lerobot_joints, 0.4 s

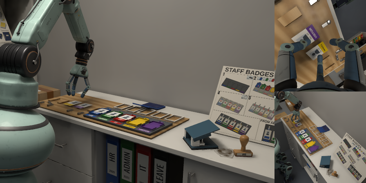R joints -19 33 101 3 55 -103, 389 163 80, -30 -1 -95, -48 87 14, 60, tips 0 -38 146, 32 19 146, -34 19 147. Torso joints 281. Base. Camera -708 -1054 477, 78 58 -23, 60 -80 2
{"j1.pos": -18.9, "j2.pos": 33.4, "j3.pos": 101.1, "j4.pos": 3.3, "j5.pos": 55.4, "j6.pos": -103.3, "grip.pos": 42, "thumb_x.pos": 0.0, "thumb_y.pos": -38.0, "thumb_z.pos": 146.3, "index_x.pos": 32.4, "index_y.pos": 18.9, "index_z.pos": 146.1, "middle_x.pos": -33.7, "middle_y.pos": 18.6, "middle_z.pos": 147.0, "t1.pos": 281.1, "forward.pos": 0.0, "left.pos": 0.0, "turn_left.pos": 0.0}

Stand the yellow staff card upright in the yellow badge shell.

{"j1.pos": -22.7, "j2.pos": 37.7, "j3.pos": 97.3, "j4.pos": 4.3, "j5.pos": 54.4, "j6.pos": -100.5, "grip.pos": 42, "thumb_x.pos": 0.0, "thumb_y.pos": -38.0, "thumb_z.pos": 146.3, "index_x.pos": 32.7, "index_y.pos": 19.1, "index_z.pos": 146.2, "middle_x.pos": -33.5, "middle_y.pos": 18.6, "middle_z.pos": 147.0, "t1.pos": 281.1, "forward.pos": -0.1, "left.pos": 0.2, "turn_left.pos": 0.0}
